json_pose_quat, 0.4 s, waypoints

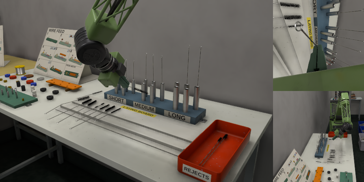R 860 -168 904, -13 -69 -72, 12 -73 67, 0. Base. Camera 401 610 1206, 45 -83 -33, -88 -47 -1
{"arm": {"position": [0.860, -0.168, 0.904], "rotation": [0.367, 0.926, 0.032, -0.081], "gripper": 0.000}, "base": [0.000, 0.000, 0.000]}

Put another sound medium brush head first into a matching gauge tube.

{"arm": {"position": [0.839, -0.206, 0.945], "rotation": [0.372, 0.880, -0.289, 0.058]}}
